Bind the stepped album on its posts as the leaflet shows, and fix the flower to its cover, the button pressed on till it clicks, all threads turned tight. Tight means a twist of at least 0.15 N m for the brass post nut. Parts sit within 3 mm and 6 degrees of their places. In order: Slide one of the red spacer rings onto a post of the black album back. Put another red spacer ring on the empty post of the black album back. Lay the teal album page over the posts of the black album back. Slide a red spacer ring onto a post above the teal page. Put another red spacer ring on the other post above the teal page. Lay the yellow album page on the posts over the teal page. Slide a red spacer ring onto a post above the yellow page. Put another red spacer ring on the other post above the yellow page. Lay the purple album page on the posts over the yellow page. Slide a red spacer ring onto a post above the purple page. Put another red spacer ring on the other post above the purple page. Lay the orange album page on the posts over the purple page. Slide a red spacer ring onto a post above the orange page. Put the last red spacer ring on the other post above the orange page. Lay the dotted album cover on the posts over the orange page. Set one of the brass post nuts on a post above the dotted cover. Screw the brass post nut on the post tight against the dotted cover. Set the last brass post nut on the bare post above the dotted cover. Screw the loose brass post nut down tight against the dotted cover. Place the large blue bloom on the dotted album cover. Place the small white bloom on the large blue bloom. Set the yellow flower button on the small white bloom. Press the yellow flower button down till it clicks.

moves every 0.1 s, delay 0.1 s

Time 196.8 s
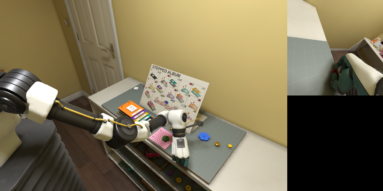C534 R529695378500600500497500400003t518533606i518560607m506543568r490540561l479540555e466620360

R498498501t500502499m500501498l500501498
R498492501m500501498r500501499
R497487502
R496486509500498500500
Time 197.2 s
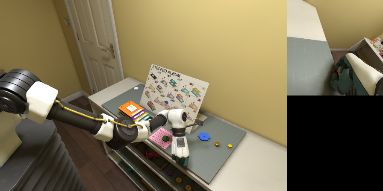C534 R529694378500600500498500400003t518533606i518559608m506544565r490541559l479541553e466620359

R492489518500495500500
R487489531500490500500
R483488540500485500500
R478486549500480500500
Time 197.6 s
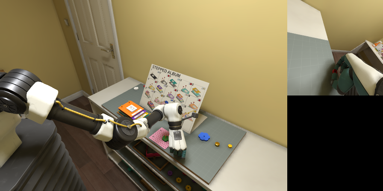C534 R526689388500600500508500400003t518533606i518559608m506544565r490542558l479541553e465620360

R474484554500476500500
R471482554500473500500
R470482551500472499500
R469484548500471499500
